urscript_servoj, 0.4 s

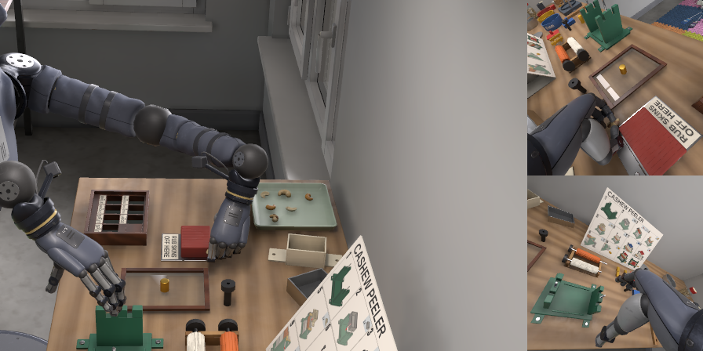R joints 63 70 -26 107 73 -96 25, 502 -404 216, 0 0 -100, 100 0 0, 96, tips 15 -12 123, 21 106 124, 4 106 125, -13 107 122, -28 104 102. L joints 76 7 -61 47 87 -92 -42, 599 30 19, -26 21 -94, -8 97 24, 0, tips 18 -37 102, 18 -58 108, 7 -45 62, -10 -43 56, -22 -42 51. Torso joints 555. Base. Camera 988 -1451 1121, -17 85 -51, 97 23 6
servoj([1.0915, 1.2204, -0.4516, 1.8735, 1.2732, -1.6826, 0.4375]) # right
rq_move(0) # right
set_thumb([0.015, -0.012, 0.123]) # right
set_index([0.021, 0.106, 0.124]) # right
set_middle([0.004, 0.106, 0.125]) # right
set_ring([-0.013, 0.107, 0.122]) # right
set_little([-0.028, 0.104, 0.102]) # right
servoj([1.3251, 0.1296, -1.0721, 0.8288, 1.5173, -1.6136, -0.7334]) # left
rq_move(255) # left
set_thumb([0.018, -0.037, 0.102]) # left
set_index([0.018, -0.058, 0.108]) # left
set_middle([0.007, -0.045, 0.062]) # left
set_ring([-0.010, -0.043, 0.056]) # left
set_little([-0.022, -0.042, 0.051]) # left
set_torso([0.555])
set_base([0.000, 0.000, 0.0000])

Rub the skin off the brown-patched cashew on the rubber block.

servoj([1.0948, 1.2176, -0.4530, 1.8725, 1.2715, -1.6858, 0.4378]) # right
servoj([1.3238, 0.1338, -1.0690, 0.8352, 1.5153, -1.6202, -0.7288]) # left
set_thumb([0.018, -0.040, 0.103]) # left
set_index([0.020, -0.049, 0.105]) # left
set_ring([-0.010, -0.044, 0.055]) # left
